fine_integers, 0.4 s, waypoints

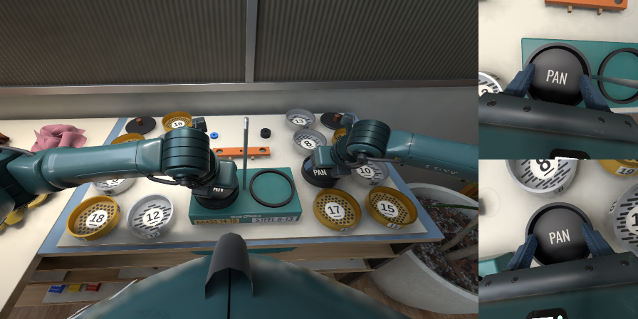R 479 -251 42, 45 0 -89, 0 -100 0, 76. L 400 43 93, 44 -10 -89, -19 -98 1, 75. Base. Head -2 47. Camera 109 -3 480, 68 -2 -73, -3 -100 0
47903,-25068,4152,-30565,-47,-7201,7644,39966,4262,9292,29911,-2847,7028,7525,0,0,0,-347,8191

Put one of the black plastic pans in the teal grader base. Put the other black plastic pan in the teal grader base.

47912,-25084,4157,-30547,-53,-7203,8054,39962,4267,9188,29832,-2817,7015,5964,-17,1,0,-336,8189
